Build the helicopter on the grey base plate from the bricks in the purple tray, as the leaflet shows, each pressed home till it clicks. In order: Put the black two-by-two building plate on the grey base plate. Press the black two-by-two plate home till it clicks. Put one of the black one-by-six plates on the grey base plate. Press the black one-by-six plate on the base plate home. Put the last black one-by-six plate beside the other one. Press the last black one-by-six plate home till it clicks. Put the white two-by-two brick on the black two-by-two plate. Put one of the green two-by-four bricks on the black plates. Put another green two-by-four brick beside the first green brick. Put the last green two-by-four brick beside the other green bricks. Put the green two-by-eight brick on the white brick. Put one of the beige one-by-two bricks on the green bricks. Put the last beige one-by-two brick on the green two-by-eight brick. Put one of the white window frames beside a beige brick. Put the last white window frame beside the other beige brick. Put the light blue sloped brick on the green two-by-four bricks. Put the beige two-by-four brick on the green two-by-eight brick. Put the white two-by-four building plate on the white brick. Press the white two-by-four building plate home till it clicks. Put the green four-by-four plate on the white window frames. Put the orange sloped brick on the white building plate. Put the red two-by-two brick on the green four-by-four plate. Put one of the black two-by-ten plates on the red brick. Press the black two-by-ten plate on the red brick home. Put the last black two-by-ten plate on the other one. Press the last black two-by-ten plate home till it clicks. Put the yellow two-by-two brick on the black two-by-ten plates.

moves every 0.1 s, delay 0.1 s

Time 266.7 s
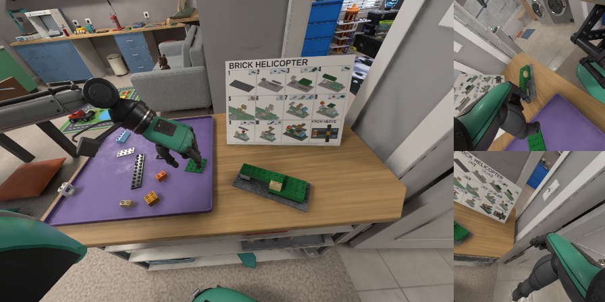C545 R597525264499600500536500593096t515488623i521606624m504606625r487607622l472604602e624533188 L465580313501599511401499514028t515483625i515423625m507456574r490460566l479461560e378524260

L447512492496497501500e497479464
L447512491496498501500
L447512492497498501500
L449513492497498501500
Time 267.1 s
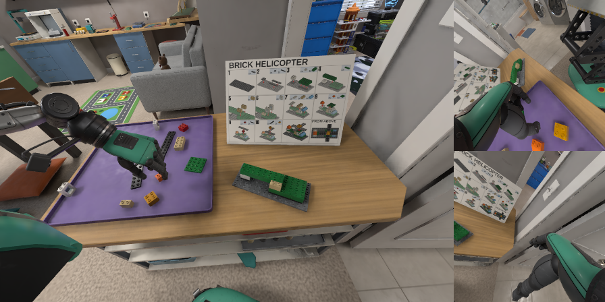C545 R597525264499600500536500593096t515488623i521606624m504606625r487607622l472604602e624533188 L439586309501600506400500510028t515483625i515423625m507456574r490460566l479461560e377514240

L451513492496498500500
L457512493
L465512494498499501500
L478512496498499501500
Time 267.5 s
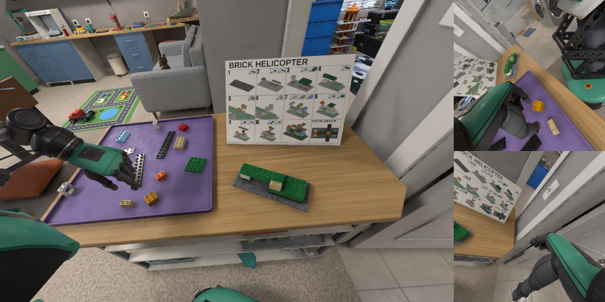C545 R597525264499600500536500593096t515488623i521606624m504606625r487607622l472604602e624533188 L421590306501600502400501507028t515483625i515423625m507456574r490460566l479461560e377512235

L489512498
L496508499
L499504500
hold
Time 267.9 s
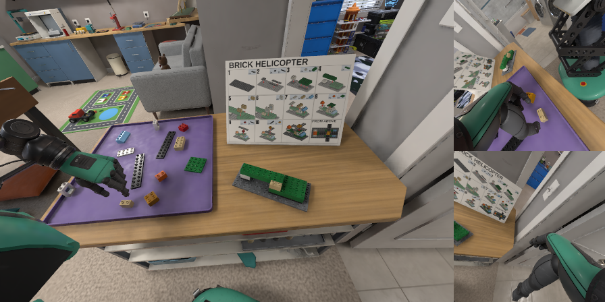C545 R597525264499600500536500593096t515488623i521606624m504606625r487607622l472604602e624533188 L415595304500600501400500506028t515483625i515423625m507456574r490460566l479461560e377513235

hold
hold
hold
L501504500
L502509499
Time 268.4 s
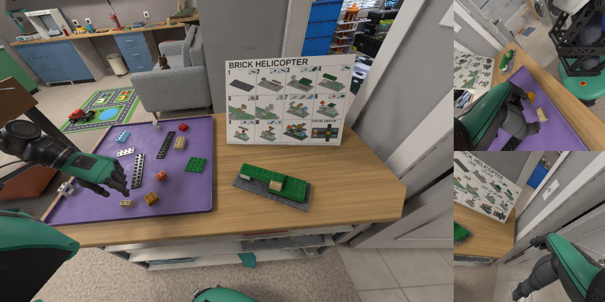C545 R597525264499600500536500593096t515488623i521606624m504606625r487607622l472604602e624533188 L415596305500600501400500506028t515483625i515423625m507456574r490460566l479461560e377513235

L501514499
L501518499500499500500
L500519500
L500516500
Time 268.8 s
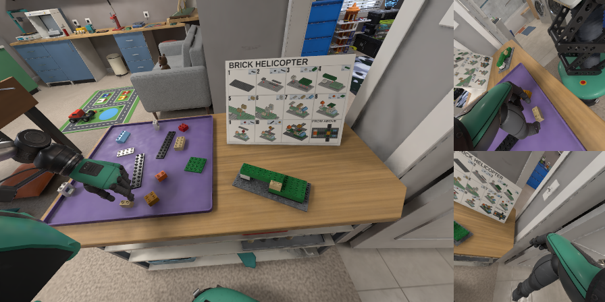C545 R597525264499600500536500593096t515488623i521606624m504606625r487607622l472604602e624533188 L415603304500600500400500506028t515483625i515423625m507456574r490460566l479461560e376514237

L500512500
L500508499
L500504500
hold
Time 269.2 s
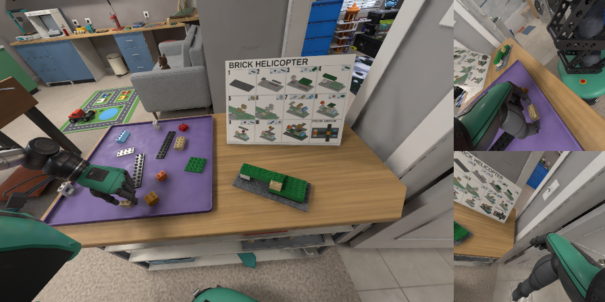C545 R597525264499600500536500593096t515488623i521606624m504606625r487607622l472604602e624533188 L415607304500600500400500505028t515483625i515423625m507456574r490460566l479461560e376516240

hold
Lt500496500i500503500
Lt500494500i500505500
Li500505500
Lt500495500i500506500
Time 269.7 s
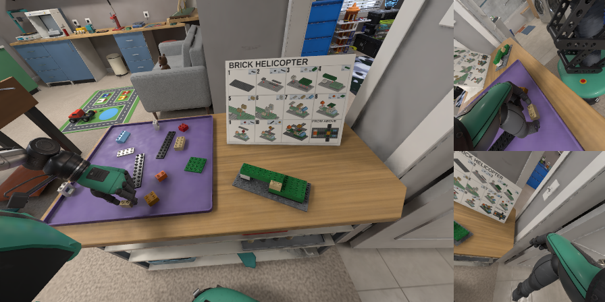C545 R597525264499600500536500593096t515488623i521606624m504606625r487607622l472604602e624533188 L415608305500600501400500505023t515479625i515427626m507456574r490460566l479461560e376516240

Lt500495500i500506500
Lt500495500i500506500
Lt500495500i500503500
Lt501487496i502514496m500500499r500499499l500500499
Lt502473490i504527490m500500497r500500497l500500497
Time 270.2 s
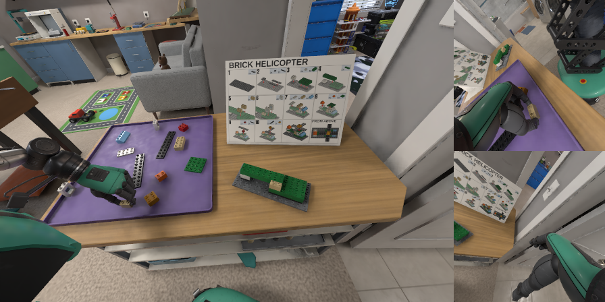C545 R597525264499600500536500593096t515488623i521606624m504606625r487607622l472604602e624533188 L415607305500600501400500505016t515475625i515431626m507456574r490460566l479461560e376516240

Lt504463484i507537483
Li507535484m500500497r500500497
Li507536483m500500497r500500497l501499498
Lm500500497r500500497l501499498
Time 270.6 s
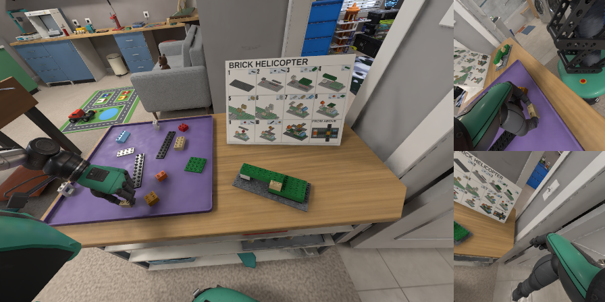C545 R597525264499600500536500593096t515488623i521606624m504606625r487607622l472604602e624533188 L415607305500600501400500505013t516473624i515433625m507456571r490460563l479461557e376516240

Lm500500497r500500497l501499498
Lm500500497r500500497l500500498
L500498500
L500490500m500500497r500499498l500500498
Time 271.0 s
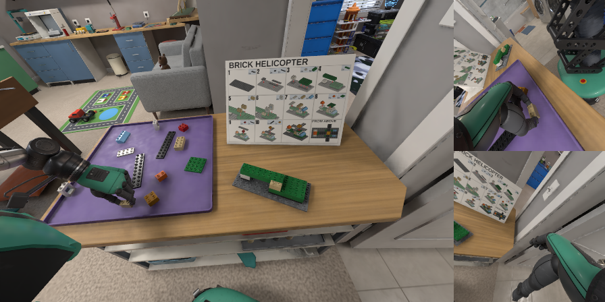C545 R597525264499600500536500593096t515488623i521606624m504606625r487607622l472604602e624533188 L415607305500600501400500505013t516473624i515433625m507456567r490460560l479460554e376516240

L502480500
L509471501500501500500m500500497r500499498l500499498
L518467502500502500500
L533473505500503500500
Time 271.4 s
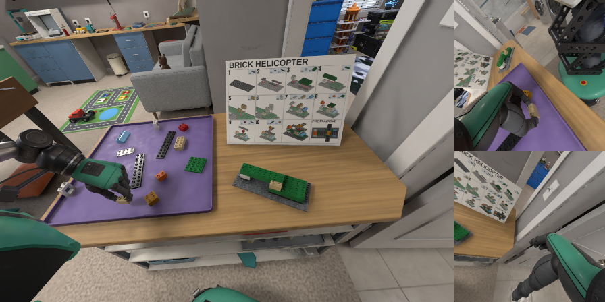C545 R597525264499600500536500593096t515488623i521606624m504606625r487607622l472604602e624533188 L418598305500600501400500506013t516473624i515433625m507456564r491459557l479459552e377513237

L546483507499504500500m500499499r499498499l500499499
L553491509499505500500
L555495509500505500500
L555497508500505500500
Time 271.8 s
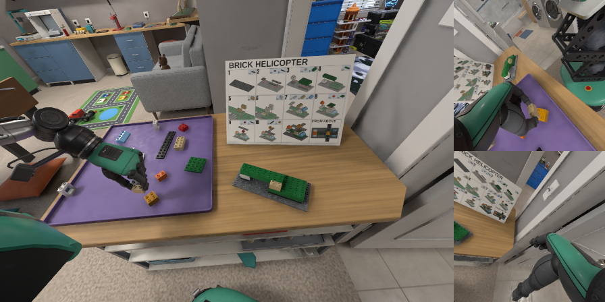C545 R597525264499600500536500593096t515488623i521606624m504606625r487607622l472604602e624533188 L435591308499600500401499512014t516473624i515433625m507455563r490458556l478458551e376516244

L555497508500505500500
L556497508500505499500
L556497508501505499500
L555498509501505500500
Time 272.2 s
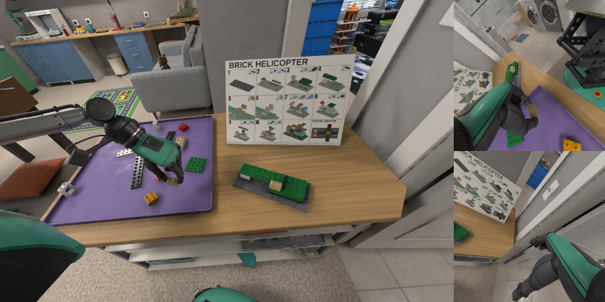C545 R597525264499600500536500593096t515488623i521606624m504606625r487607622l472604602e624533188 L459590311499600499402499519014t516473624i515433625m507455562r490457556l478458551e378527261

L555498509501505500500
L556497508500505499500
L556497508500505499500e538529542
L556497508501505500500
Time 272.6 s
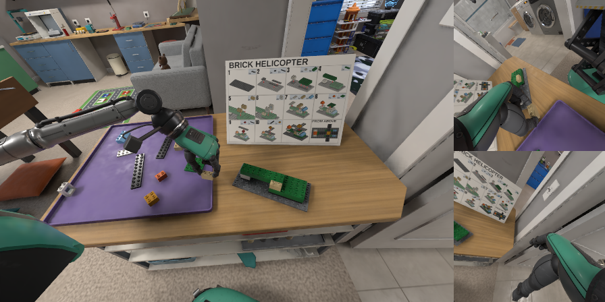C545 R597525264499600500536500593096t515488623i521606624m504606625r487607622l472604602e624533188 L483589315499600499404500527014t516473624i515433625m507455562r490457556l478458551e390543281

L556497508501505500500
L555497508501505499500
L554497508501505499500
L553498508500505500500
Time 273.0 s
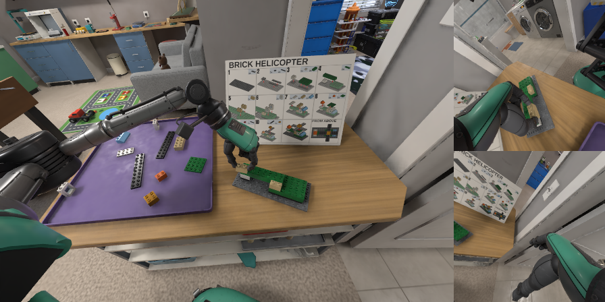C545 R597525264499600500536500593096t515488623i521606624m504606625r487607622l472604602e624533189 L507588318499600499406500534014t516473624i515433625m507455562r490457556l478458551e410552297

L551500508500504500500
L543504507501503499500e542500512
L533508505501503499500
L518511503
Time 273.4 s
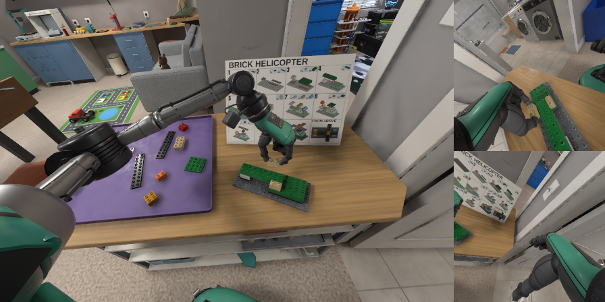C545 R597525264499600500536500593096t515488623i521606624m504606625r487607622l472604602e623533188 L528588322499600499408500540014t516473624i515433625m507455562r490457556l478458551e431555305

L506513501
L500508501
hold
hold
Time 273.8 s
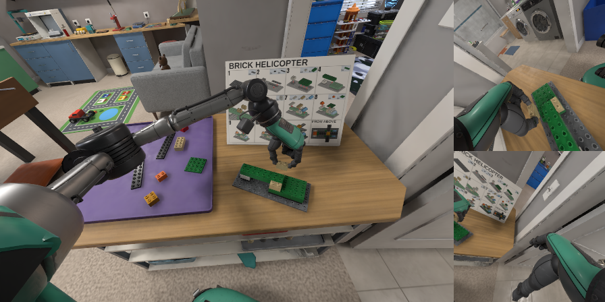C545 R597525264499600500536500593096t515488623i521606624m504606625r487607622l472604602e624533188 L534593323499600499409500541014t516473624i515433625m507455562r490457556l478458551e436556305

hold
L498503499
L497507498501501499500
L496510497
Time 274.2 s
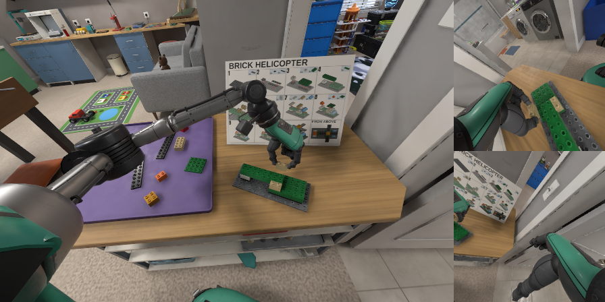C545 R597525264499600500536500593096t515488623i521606624m504606625r487607622l472604602e624533188 L533594322500600500409500542014t516473624i515433625m507455562r490457556l478458551e435557305

L496511497
L498510498500501500500
L500508499
L501505499
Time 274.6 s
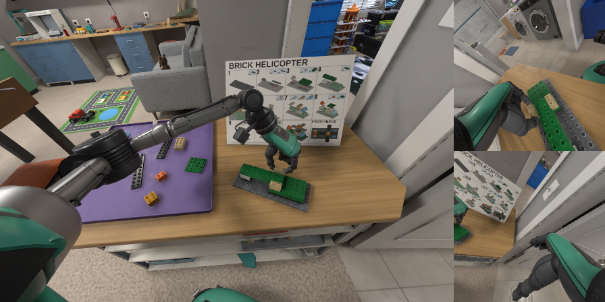C545 R597525264499600500536500593096t515488623i521606624m504606625r487607622l472604602e624533188 L532598322500600500410500543014t516473624i515433625m507455562r490457556l478458551e434559304

L501504499
L500503499
L500503499
L499504500
